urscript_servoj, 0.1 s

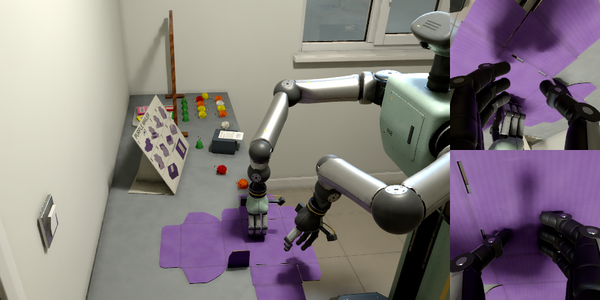R joints 86 15 -111 80 -68 0 68, 548 -76 20, 0 0 -100, 5 100 0, 38, tips 0 -29 145, 23 27 146, 0 27 146, -23 26 146. L joints 90 37 -105 125 -69 -25 27, 465 111 102, 30 -12 -95, 81 56 19, 38, tips 0 29 145, 23 -27 147, 0 -27 147, -23 -27 147. Torso joints 757. Base. Camera 804 1051 981, -11 -86 -49, -99 12 1
servoj([1.5079, 0.2641, -1.9417, 1.3983, -1.1837, 0.0056, 1.1955]) # right
rq_move(179) # right
set_thumb([0.000, -0.029, 0.145]) # right
set_index([0.023, 0.027, 0.146]) # right
set_middle([0.000, 0.027, 0.146]) # right
set_ring([-0.023, 0.026, 0.146]) # right
servoj([1.5785, 0.6498, -1.8412, 2.1789, -1.1991, -0.4444, 0.4789]) # left
rq_move(178) # left
set_thumb([0.000, 0.029, 0.145]) # left
set_index([0.023, -0.027, 0.147]) # left
set_middle([0.000, -0.027, 0.147]) # left
set_ring([-0.023, -0.027, 0.147]) # left
set_torso([0.757])
set_base([0.000, 0.000, 0.0000])

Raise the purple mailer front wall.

servoj([1.4968, 0.2571, -1.9498, 1.3810, -1.1783, 0.0046, 1.1891]) # right
rq_move(175) # right
set_index([0.023, 0.028, 0.146]) # right
set_middle([0.000, 0.027, 0.147]) # right
set_ring([-0.023, 0.027, 0.147]) # right
servoj([1.5627, 0.5816, -1.9459, 2.3552, -1.2341, -0.7034, 0.4058]) # left
rq_move(177) # left
set_thumb([0.000, 0.028, 0.145]) # left
set_base([0.000, 0.000, 0.0003])
